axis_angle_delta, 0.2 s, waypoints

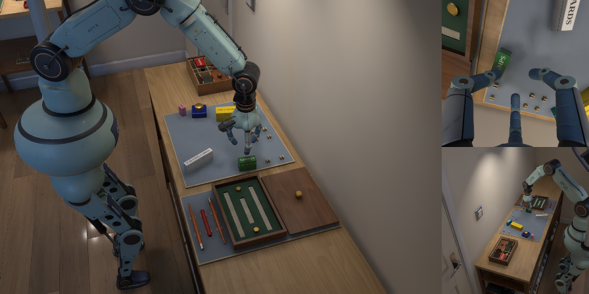R 502 -254 86, 0 1 -100, 16 99 1, 52, tips 0 -34 147, 29 17 147, -30 17 147. Base. Camera 182 -1165 952, 19 72 -67, 96 -28 -3

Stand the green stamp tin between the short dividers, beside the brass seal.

position: -0.2 -2.9 -1.2; rotation: -0.14 0.00 0.99 4.1; gripper: 5.2; thumb: 0.0 0.0 0.0; index: 0.0 0.0 0.0; middle: 0.0 0.0 0.0
base: 0.0 -0.1 0.0
